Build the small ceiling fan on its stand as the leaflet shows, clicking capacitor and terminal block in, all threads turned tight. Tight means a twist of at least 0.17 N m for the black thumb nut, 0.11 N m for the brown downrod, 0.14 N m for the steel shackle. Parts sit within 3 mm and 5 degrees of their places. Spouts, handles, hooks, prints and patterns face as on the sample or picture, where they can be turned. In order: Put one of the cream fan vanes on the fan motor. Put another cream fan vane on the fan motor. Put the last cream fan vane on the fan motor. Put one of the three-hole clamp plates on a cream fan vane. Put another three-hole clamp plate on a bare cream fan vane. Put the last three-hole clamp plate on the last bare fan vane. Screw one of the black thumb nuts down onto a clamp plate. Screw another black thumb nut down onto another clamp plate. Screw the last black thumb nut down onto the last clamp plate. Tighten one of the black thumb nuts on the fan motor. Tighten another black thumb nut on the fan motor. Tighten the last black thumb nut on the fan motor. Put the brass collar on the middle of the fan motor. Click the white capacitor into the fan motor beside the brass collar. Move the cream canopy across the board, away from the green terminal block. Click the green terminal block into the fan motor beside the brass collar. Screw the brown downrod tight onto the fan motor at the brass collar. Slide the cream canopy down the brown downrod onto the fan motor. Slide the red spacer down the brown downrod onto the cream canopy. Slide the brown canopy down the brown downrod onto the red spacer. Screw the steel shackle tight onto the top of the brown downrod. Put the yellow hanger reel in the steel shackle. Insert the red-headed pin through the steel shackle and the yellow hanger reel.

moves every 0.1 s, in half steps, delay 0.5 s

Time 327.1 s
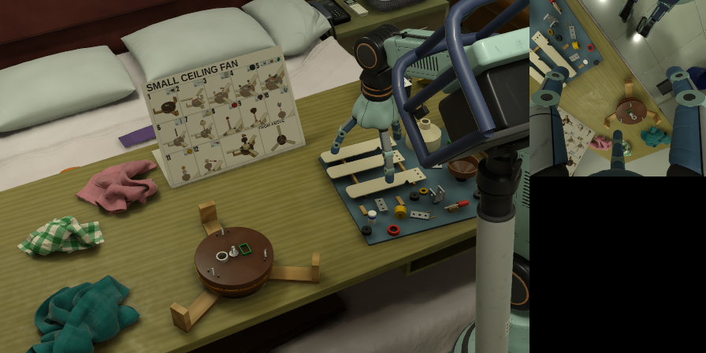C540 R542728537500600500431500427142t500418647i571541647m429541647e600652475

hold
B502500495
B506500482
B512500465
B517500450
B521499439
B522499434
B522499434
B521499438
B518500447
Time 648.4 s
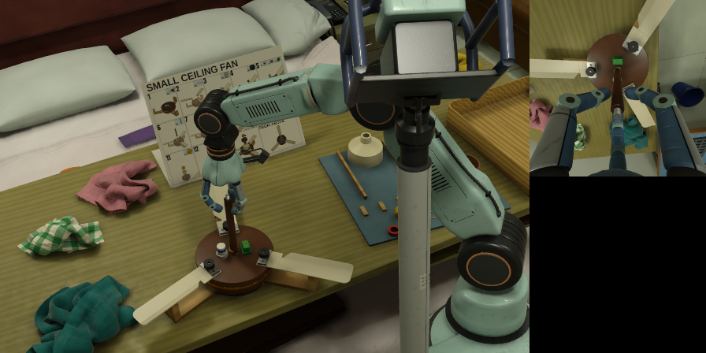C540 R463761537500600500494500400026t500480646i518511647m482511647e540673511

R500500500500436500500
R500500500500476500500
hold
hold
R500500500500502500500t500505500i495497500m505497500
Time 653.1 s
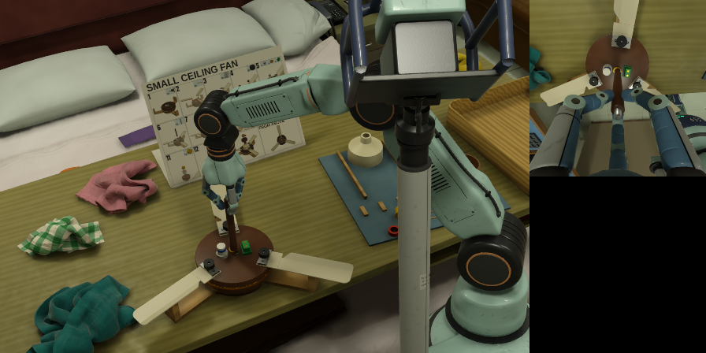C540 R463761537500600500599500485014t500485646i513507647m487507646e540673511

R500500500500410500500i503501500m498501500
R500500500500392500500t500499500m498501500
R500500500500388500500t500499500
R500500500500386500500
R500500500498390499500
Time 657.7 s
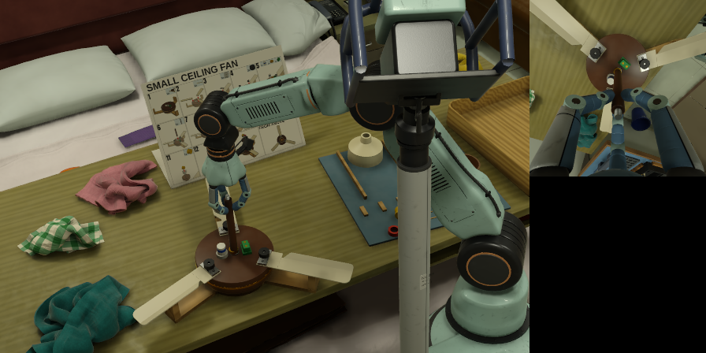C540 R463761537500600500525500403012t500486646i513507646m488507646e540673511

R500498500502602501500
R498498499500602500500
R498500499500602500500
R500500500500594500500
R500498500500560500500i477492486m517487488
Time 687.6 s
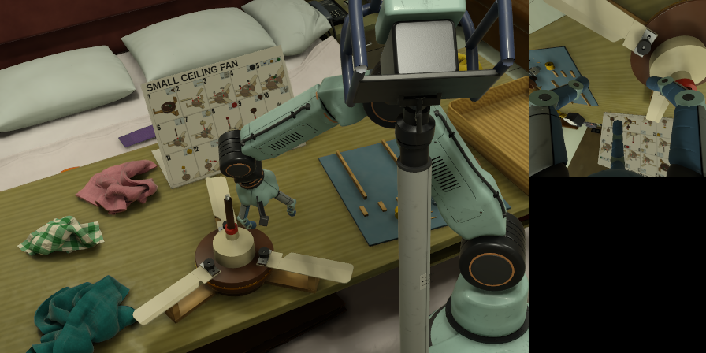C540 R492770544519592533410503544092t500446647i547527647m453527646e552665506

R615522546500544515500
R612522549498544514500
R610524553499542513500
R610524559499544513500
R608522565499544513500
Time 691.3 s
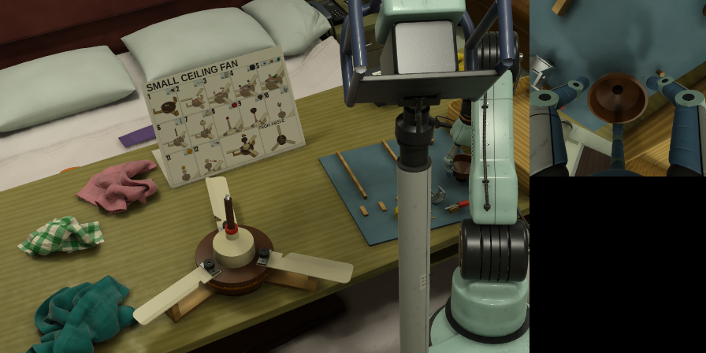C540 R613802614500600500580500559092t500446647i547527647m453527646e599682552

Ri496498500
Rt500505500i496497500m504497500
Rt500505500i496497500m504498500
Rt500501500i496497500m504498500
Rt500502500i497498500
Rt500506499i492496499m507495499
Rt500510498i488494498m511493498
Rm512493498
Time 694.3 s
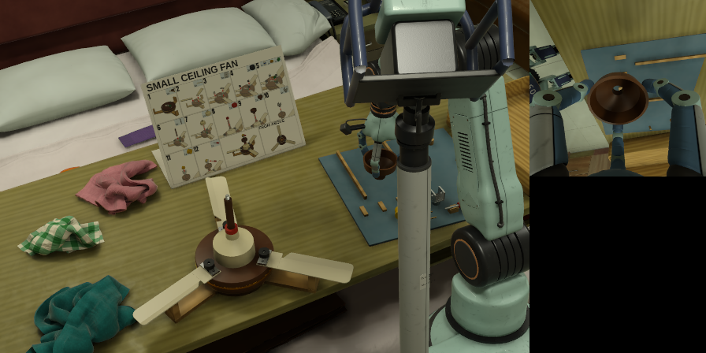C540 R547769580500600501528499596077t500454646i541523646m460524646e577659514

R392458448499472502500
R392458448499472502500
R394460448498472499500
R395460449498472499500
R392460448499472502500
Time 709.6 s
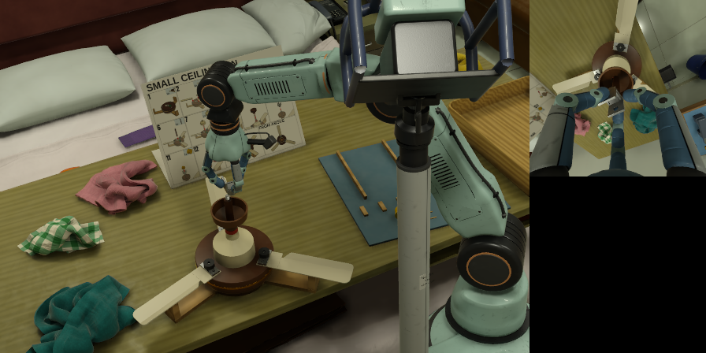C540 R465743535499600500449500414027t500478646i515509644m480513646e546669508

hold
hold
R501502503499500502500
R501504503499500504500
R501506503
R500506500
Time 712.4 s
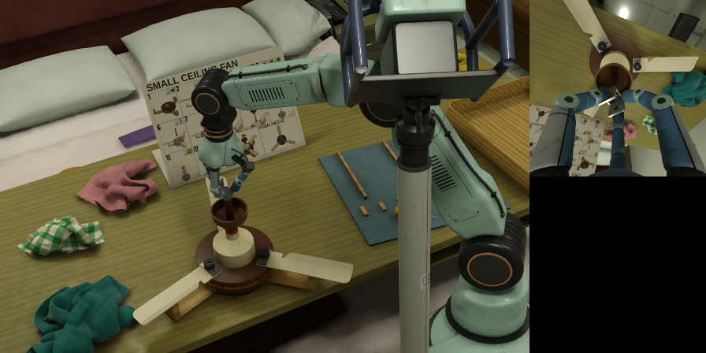C540 R462746535498600502400498499025t500478647i513508644m481513646e543670508

R502504512502618501500
R504504512500620500500
R504504510500620500500
R508504507502620501500
R510504506502618501500
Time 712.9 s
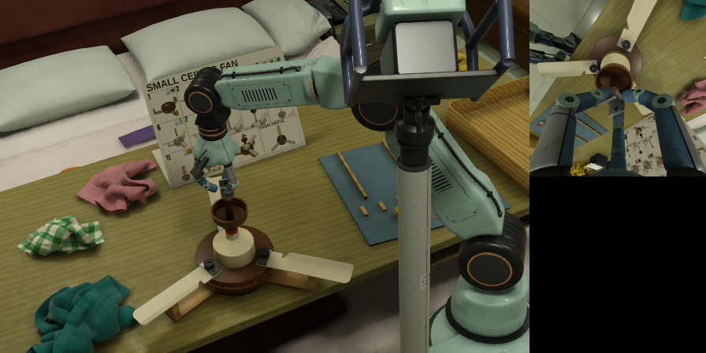C540 R460746537501600502454498589025t500478647i514508644m480513646e540673509

R511504504500618500500
R510504502501618498500
R511504500501620498500
R510504497501612498500
R507504499501570498500
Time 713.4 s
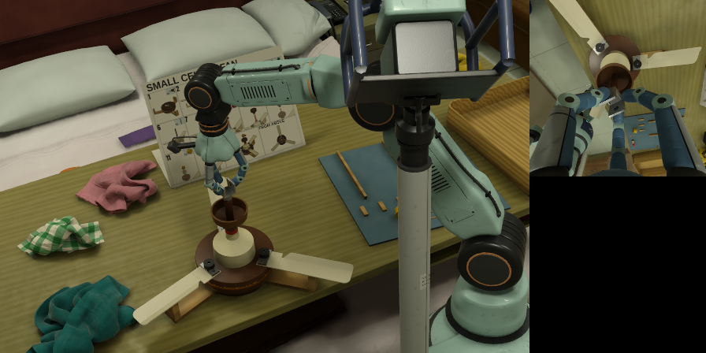C540 R461746539502600500559499581025t500478647i514508644m481513646e541673511

R503504499500526500500
hold
hold
Rt500503498m504494498
Rt500501499m501498499
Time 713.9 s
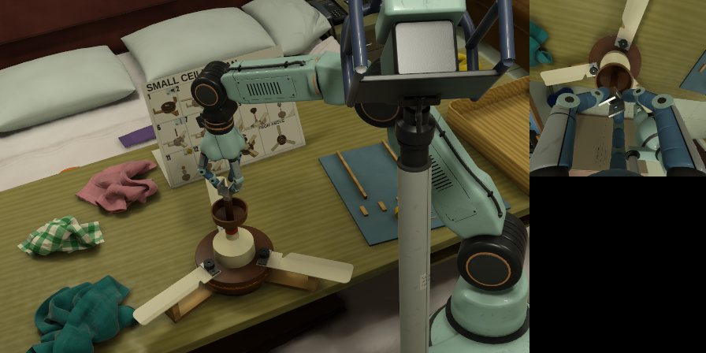C540 R464746539501600498600499491025t500478647i514508644m480513646e543672511

Rt500499500i501501500m499501500
Rt500497500i503502500m497502500
Rt500495500i505503500m495502500
Rt500489500i511506502m490504500
Ri510506502m492503500
Rt500495500i509505502m496501500
hold
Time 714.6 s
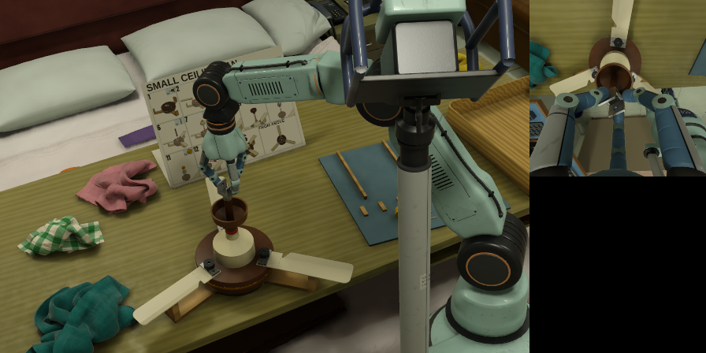C540 R464747539501600498599499486028t500477646i515509644m479514646e543671511

R499500497t500501500i503502501
hold
R498500495502500501500
R496500494
R495500491502500501500
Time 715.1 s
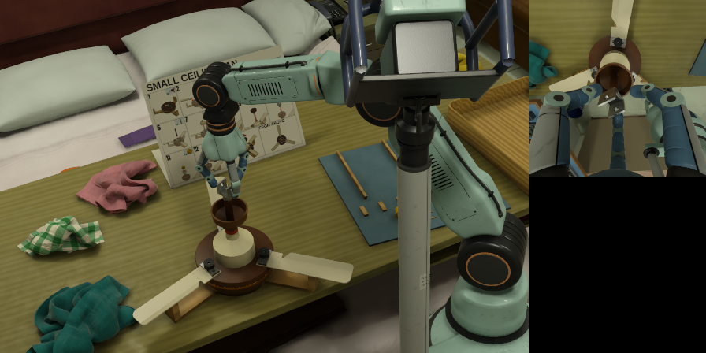C540 R464747539501600498599499486049t500467646i526515646m471517646e543671511

R495500491502498501500
R496500494502486501500
R499500497502472501500
R500500500500450500500
R500498500500428500500
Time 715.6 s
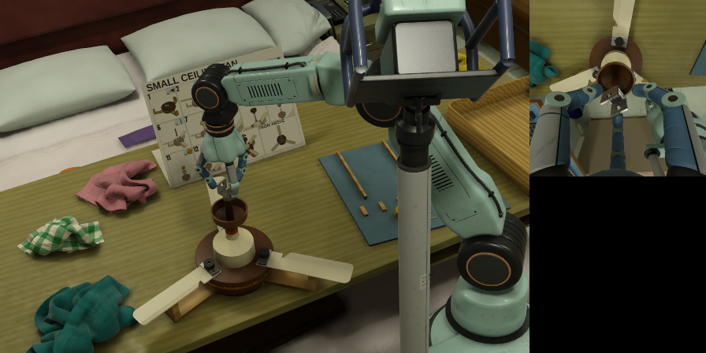C540 R463747538500600499599499486050t500467646i528516646m471517646e543671510

R500500500500406500500
R500500500500390500500
R500500500498386499500
R500500500498384499500
R499500502500384500500
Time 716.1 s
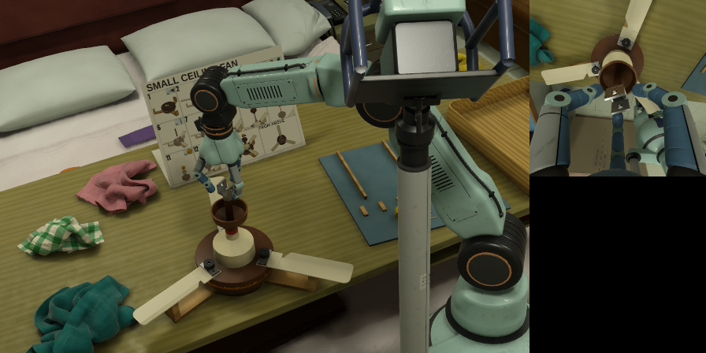C540 R463747537500600500598500522050t500467646i528516646m471517646e543671509

R500500500500384500500
R500500500498384499500
R500500500498384499500
R500500500498384499500
R500500500500382500500
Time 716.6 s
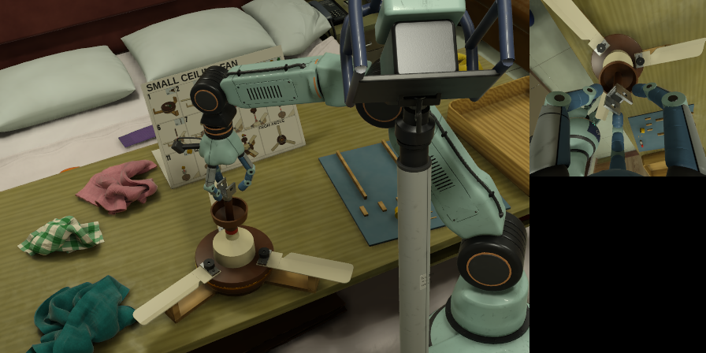C540 R463747537500600501528499596050t500467646i528516646m471517646e543671509

R500500500500382500500
R500500500498384499500
R500500500498384499500
R500500500500384500500
R500500500500384500500
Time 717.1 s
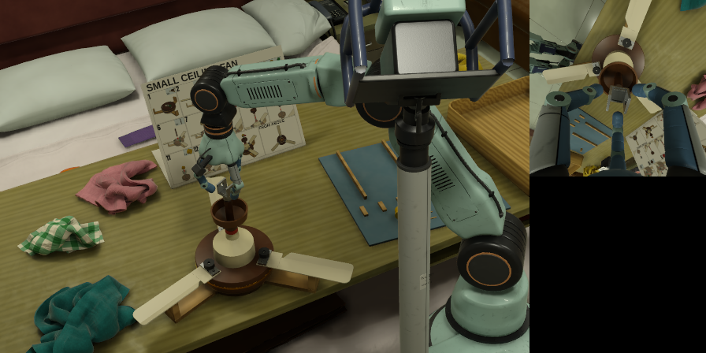C540 R463747537500600500427500569050t500467646i528516646m471517646e543671509

R500500500500382500500
R500500500498384499500
R500500500498382499500
R500500500500384500500
R500500500500384500500
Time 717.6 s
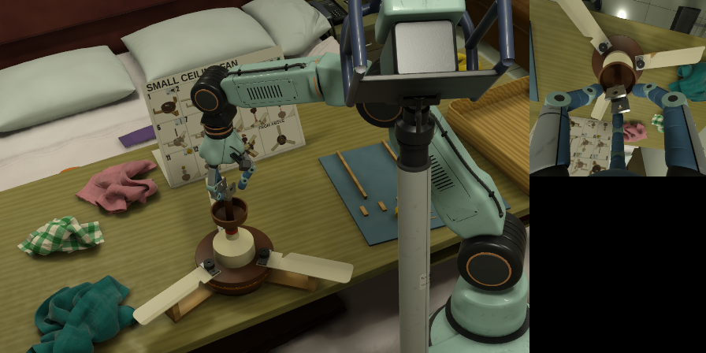C540 R463747537500600500406500467050t500467646i528516646m471517646e543671509

R500500500500390500500
R500500500500404500500
R500500500500436500500
R500500500500468500500
R500500500500488500500
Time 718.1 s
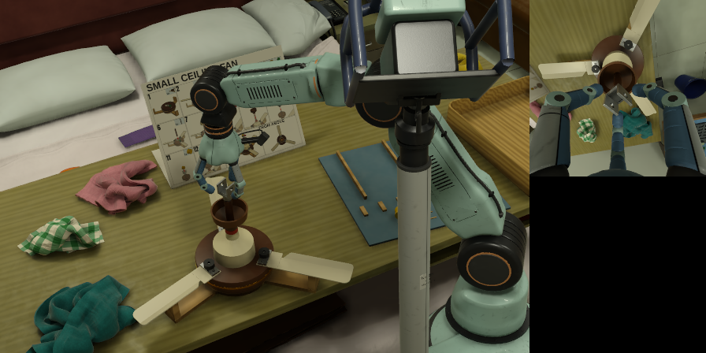C540 R463747537500600500486500401050t500467646i528516646m471517646e543671509

R500500500500496500500
hold
hold
R495498496500498500500t500511500i490494500m510494500
R493498491500496500500
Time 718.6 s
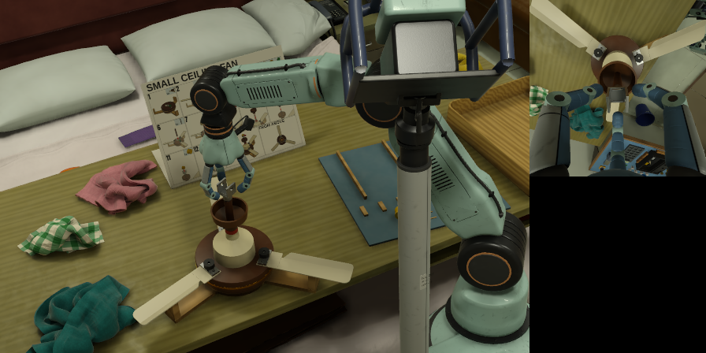C540 R463747537500600500537500407050t500467646i528516646m471517646e543671509

R493498491t500510500m510494500
R494498493499498502500t500502499i496498498m503498499
R496500494t500505497i492496496m505497497
Rt500508496i488493494m507496496
Ri489494495
R498498499500508500500i492494497m503498499
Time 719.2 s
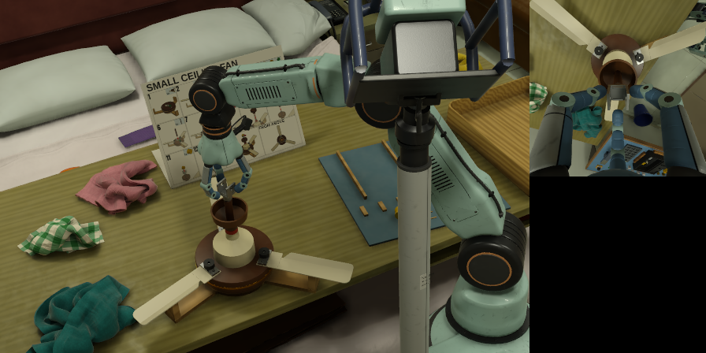C540 R462747536500600500539500408034t500475647i522513647m479512647e542671509

R497498503500548500500t500507498i495494498
R493500506500592500500i494493497
R494500509500612500500t500508497i493492496m501499499
R496500509500616500500i492491496m502499499
R498500510501616498500t500509497i491491496m503499499
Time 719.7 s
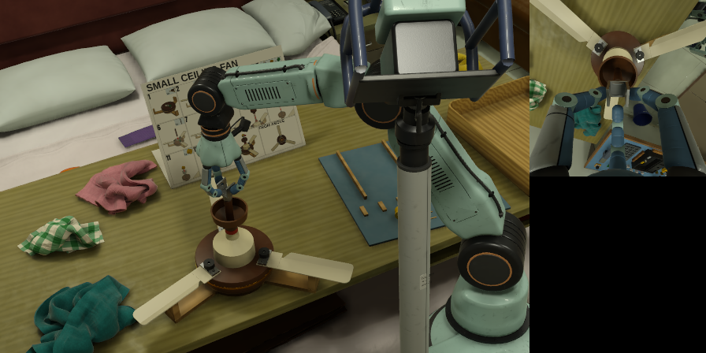C540 R461746535499600500539500408025t500476646i518513646m487508643e542671509

R501500509501618498500
R503500510502618501500
R505500509502616501500
R508500507500616500500t500510496i491490495m501499500
R508500507500618500500
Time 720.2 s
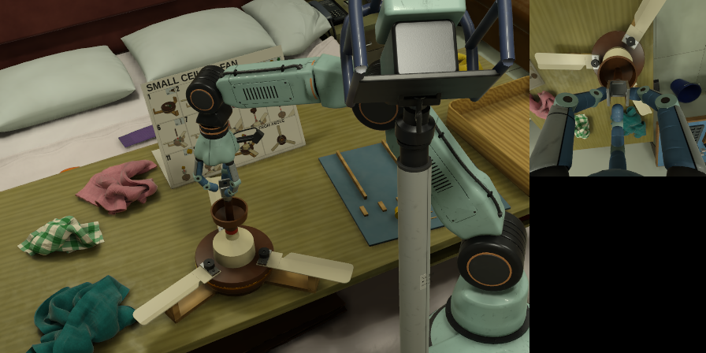C540 R460746537500600500453500412024t500477646i519512646m488507642e541673510

R509500504500618500500
R510500502502618501500
R509500499500618500500
R510500497500618500500
R508500497500618500500
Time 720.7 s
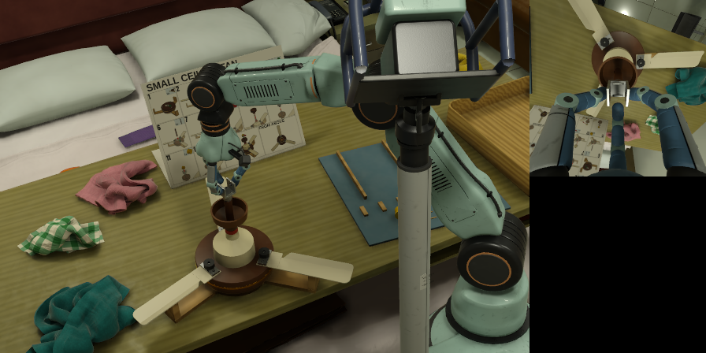C540 R462746539500600500400500502022t500477646i518512646m490506642e542672510

R507500494501618498500
R506500491500616500500
R504500491500616500500i492489495
R501500492500618500500
R499500491500618500500
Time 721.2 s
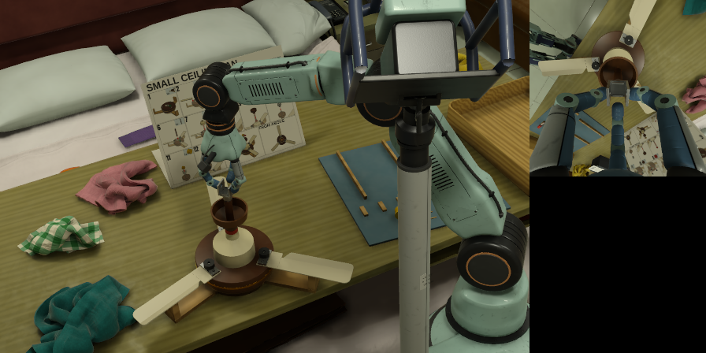C540 R464746539500600500456500590021t500477646i518512646m491505642e544670510

R497500490502616501500
R495500491501618498500
R494500493500616500500
R493500495500610500500
R495500496500570500500i492488495
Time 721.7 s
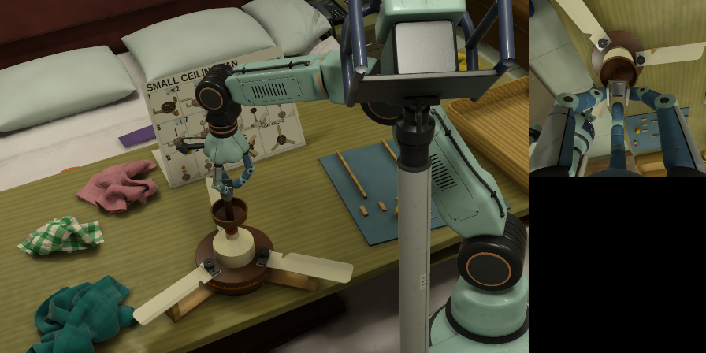C540 R465747537500600500560500580021t500477646i518512646m491505642e545669509

R498500499
R500500500500504500500t500508497i494489496m499501501
Rt500506498i497492498m495503502
Rt500505499i497494499m494503503
Rt500504499i498495499m497502502
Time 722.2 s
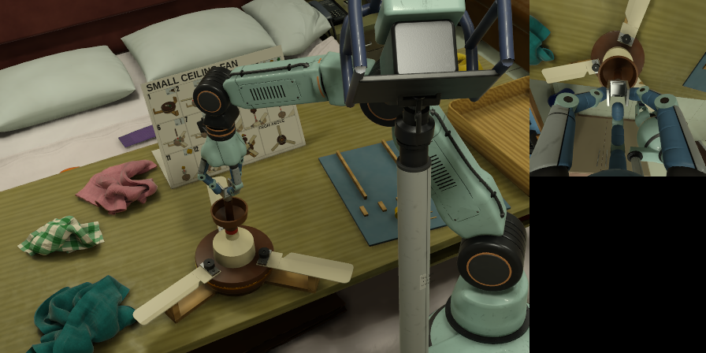C540 R464747535500600499599500490021t500478646i518512646m491505642e544670509

Rt500502499i499498499m502499499
Rt500499499i500500499
Rt500497499i502501499m501500498
Rt500495500i504502500m497502500
Rt500490500i510504500m487507502
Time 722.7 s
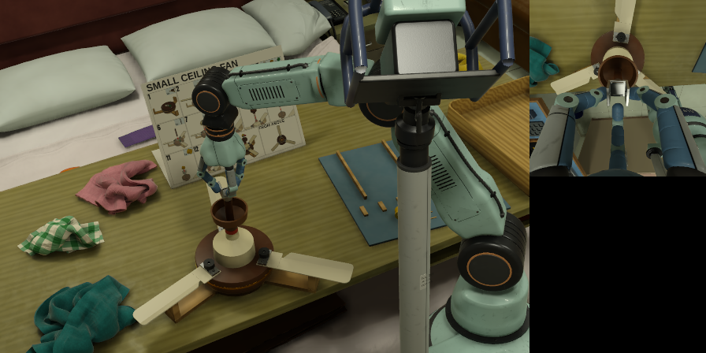C540 R464746535500600499599500485025t500477647i519512647m486508644e544670508

Rm486508503
Rt500496500i505502500m488507503
Rm493504502
hold
hold
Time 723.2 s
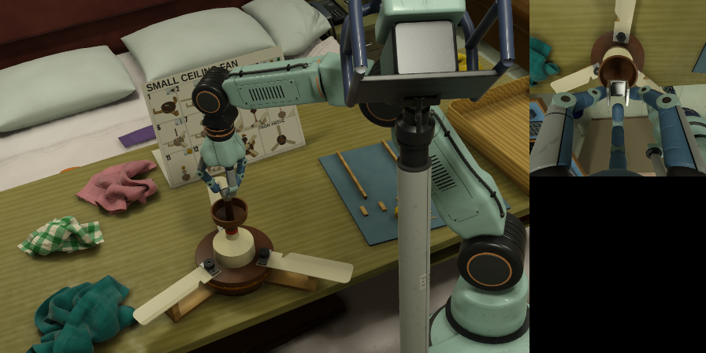C540 R464747535500600499599500485030t500473646i522514646m487508643e544670509

R499500502
hold
R499500502m499500500
R499500504
R498500506
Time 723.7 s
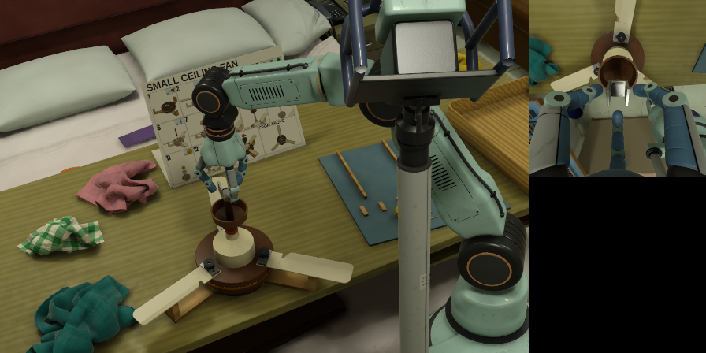C540 R464747535500600499599500485049t500467646i528517646m473516646e544670509

R497500507
R497500507
R497500507502498501500
R498500506502486501500
R499500502500470500500
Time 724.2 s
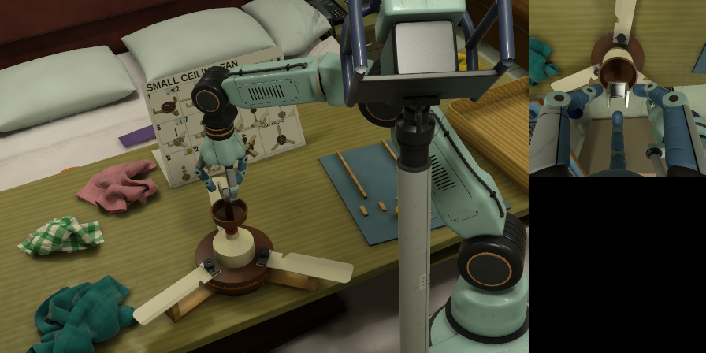C540 R463747536500600499599500485050t500467646i528517646m472516646e544670509

R500500500500450500500
R500500500500428500500
R500500500500408500500
R500500500500392500500
R500500500500384500500
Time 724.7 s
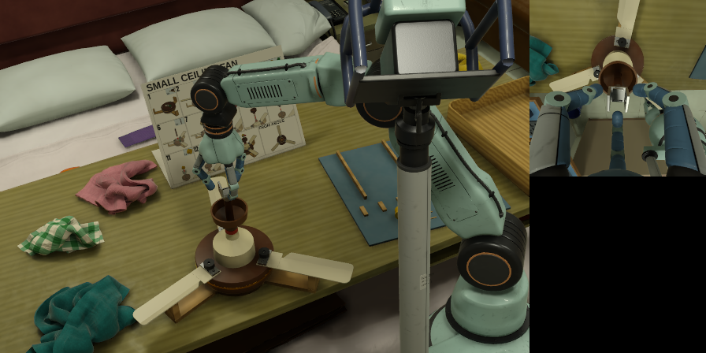C540 R463747537500600500600500496050t500467646i528517646m472516646e543671509

R500500500498382499500
R500500500498384499500
R500500500500382500500
R500500500500382500500
R500500500500384500500
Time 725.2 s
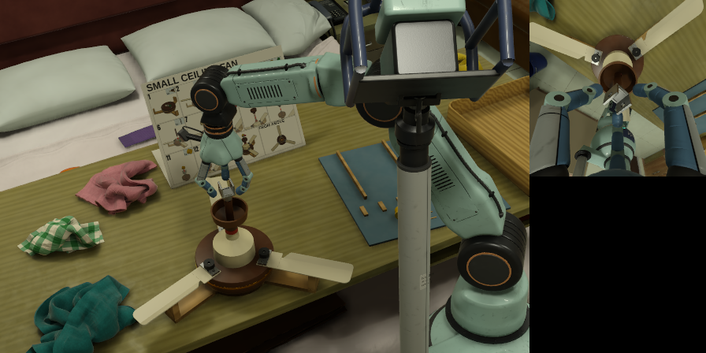C540 R463747537500600500566500575050t500467646i528517646m472516646e543671509

R500500500500384500500
R500500500500382500500
R500500500498382499500
R500500500498382499500
R500500500500384500500
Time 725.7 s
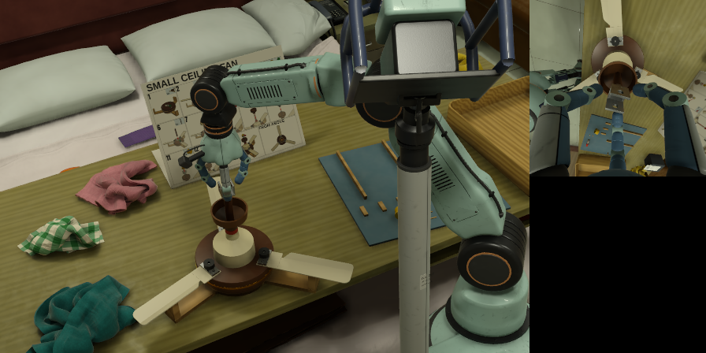C540 R463747537500600500464500593050t500467646i528517646m472516646e543671509

R500500500500384500500
R500500500500382500500
R500500500500384500500
R500500500500384500500
R500500500500382500500
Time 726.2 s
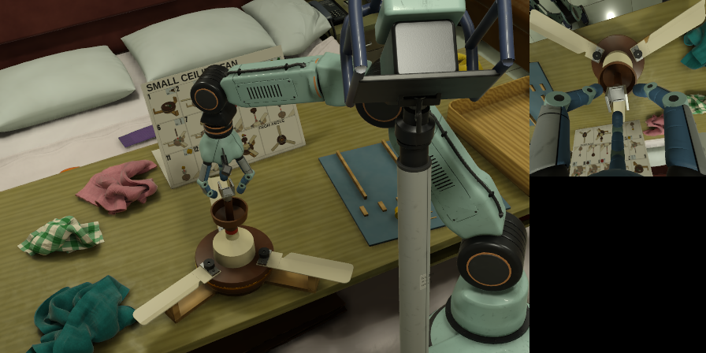C540 R463747537500600500401500511050t500467646i528517646m472516646e543671509

R500500500500382500500
R500500500500384500500
R500500500500390500500
R500500500500404500500
R500500500500436500500
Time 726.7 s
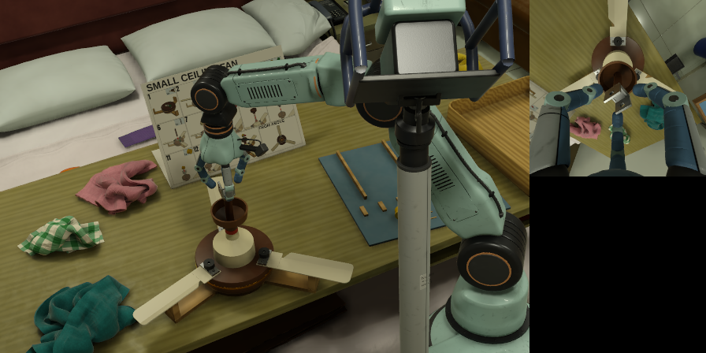C540 R463747537500600500445500417050t500467646i528517646m472516646e543671509

R500500500500468500500
R500500500500488500500
R500500500500496500500
hold
hold
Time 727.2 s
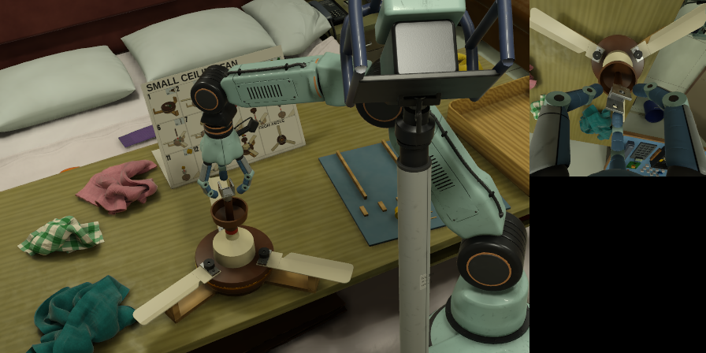C540 R463747537500600500531500405050t500467646i528517646m472516646e543671509

R498500506t500511500i490494500m510494500
R496500511
R496500511t500506500i495497500m504498500
R496500509500498500500t500503499i495497498m505497498
Rt500504498i491495496m509495496
Rt500507497i489493495m511494495
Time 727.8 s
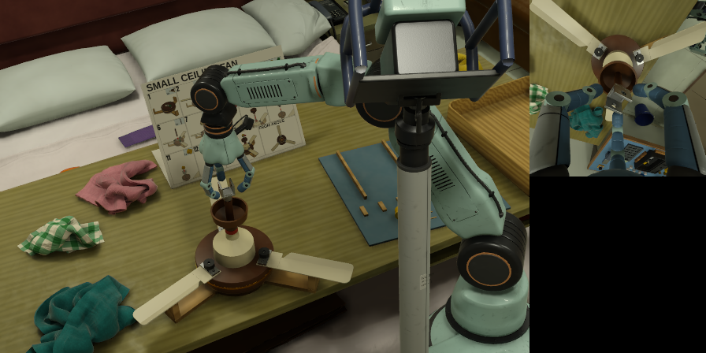C540 R463747537500600500537500407049t500467646i528517646m472516646e543671510

hold
R502500501500508500500t500505499i489494496m511495496
R503500503500550500500i489495496
R507500503502592501500
R510500502502612501500
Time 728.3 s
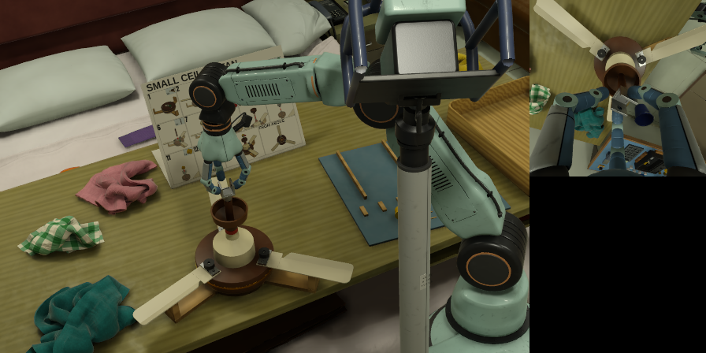C540 R462747540500600500538500407029t500479645i521511646m480510646e542672510

R511500500500618500500
R509500499500618500500
R508500497500618500500
R507500494500618500500
R507500492501620498500
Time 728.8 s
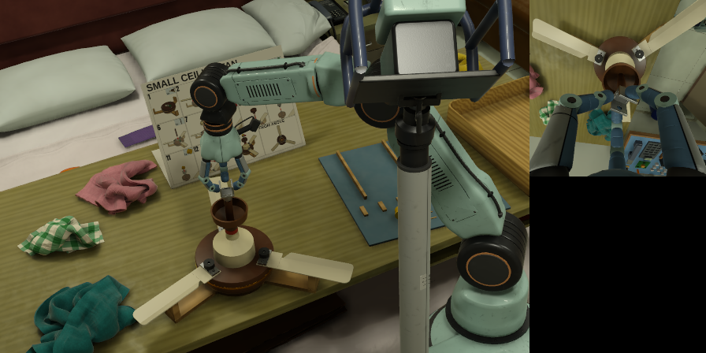C540 R463747539499600500493500400023t500485644i520509646m480509646e543671510

R506500491501618498500
R502500490500618500500
R499500491500618500500
R497500490500616500500
R496500490500618500500
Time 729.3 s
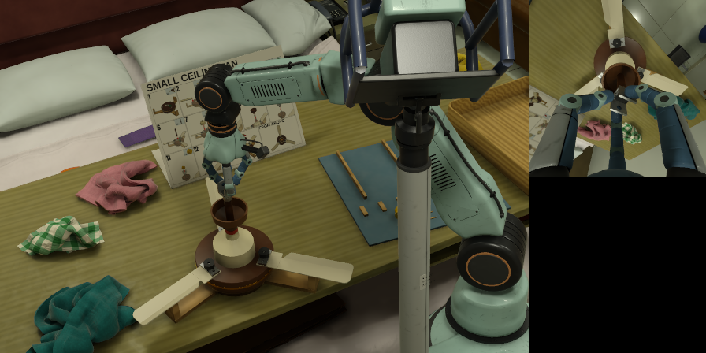C540 R465747538500600500408500461023t500485644i520508646m481509646e545670509

R495500491500618500500
R492500493500618500500
R491500494500618500500
R490500498500618500500
R489500500502616501500
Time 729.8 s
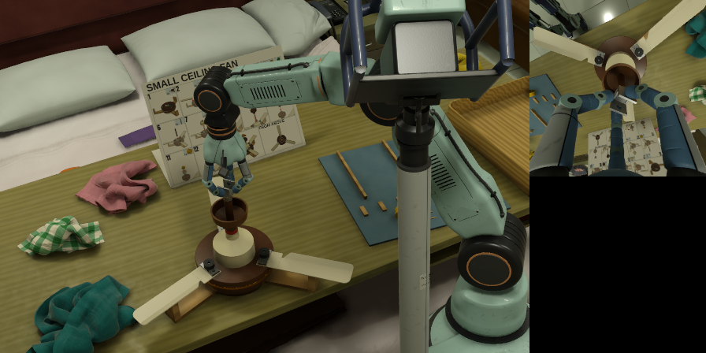C540 R464747536500600500423500563023t500485644i520508646m480509646e544670509

R489500500502616501500
R490500503500618500500
R491500505500618500500
R493500508500618500500
R494500509502618501500
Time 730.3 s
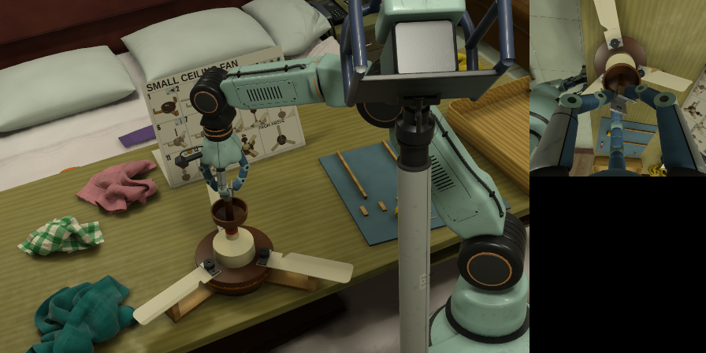C540 R462747535500600500521500598023t500485644i520508646m480509646e543671509

R494500509502610501500
R496500505500568500500
R497500503500526500500
hold
hold
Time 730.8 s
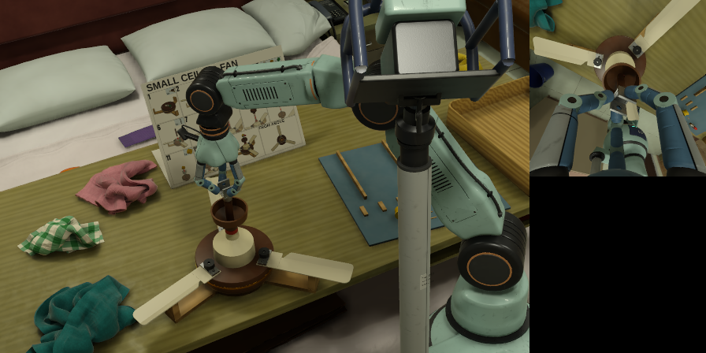C540 R461747537500600499596500527023t500485644i520508646m480509646e541673510

Rt500499500
Rt500496500i494500497m506499497
Rt500488502i502504499m498503499
Rt500484503i508507501m493507501
Ri509507501m492507501
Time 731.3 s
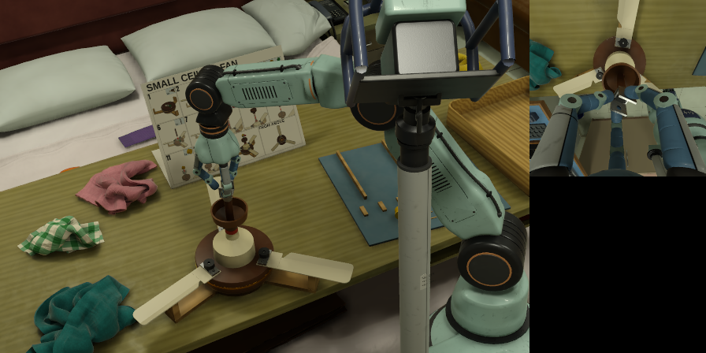C540 R461747538500600499599500485023t500485644i520508646m480509646e541673510

Rm492506501
Ri503503500m496502500
Rt500499500i501501500m499500500
hold
R503500499
R504500500
